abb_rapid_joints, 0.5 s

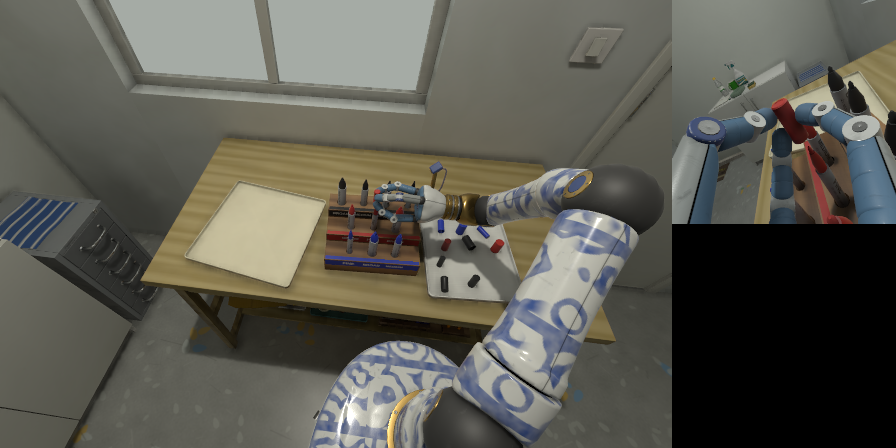R joints 32 54 22 100 65 85 1, 517 122 212, 1 100 1, 52 1 -86, 15, tips 0 -15 146, 18 9 147, -11 4 147. Torso joints 534. Base. Camera 15 161 751, 61 8 -79, 13 -99 0
MoveAbsJ [32.4,54.0,22.0,99.9,65.5,84.8,1.2], vmax, fine, tool0;
g_MoveTo 15.3;
Set_thumb [0.0,-15.4,145.7];
Set_index [18.2,8.8,147.2];
Set_middle [-10.7,3.9,146.7];
Set_torso [534.1];
Set_base [0.0,0.0,0.0];

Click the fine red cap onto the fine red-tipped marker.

MoveAbsJ [32.3,55.9,21.6,98.8,64.8,84.5,-0.3], vmax, fine, tool0;
g_MoveTo 0.8;
Set_thumb [0.0,-14.0,145.2];
Set_index [11.1,6.4,144.7];
Set_middle [-4.5,2.5,144.0];
Set_base [0.0,-0.2,0.0];
